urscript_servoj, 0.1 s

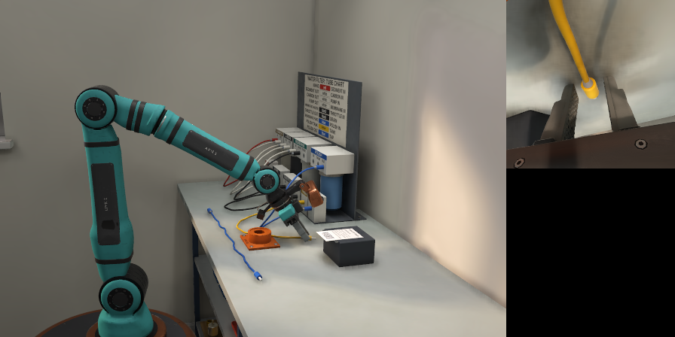R joints 15 -8 128 -8 25 11, 624 -161 17, 54 -20 -82, 35 94 0, 29. Camera -33 -1621 623, 30 92 -24, 95 -31 0
servoj([0.2576, -0.1479, 2.2406, -0.1340, 0.4361, 0.2001])
rq_move(187)

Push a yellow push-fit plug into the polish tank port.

servoj([0.2574, -0.1478, 2.2404, -0.1352, 0.4369, 0.2010])
rq_move(254)
